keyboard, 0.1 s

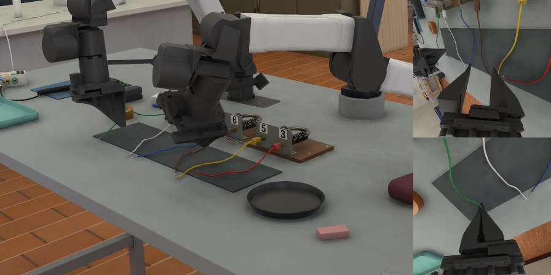R -193 437 1364, 6 99 -13, 40 -14 -91, 0. L -26 409 1192, -36 76 54, 35 65 -67, 44. Camera 1293, -1 33 94, 100 4 0

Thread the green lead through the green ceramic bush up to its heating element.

L> x1
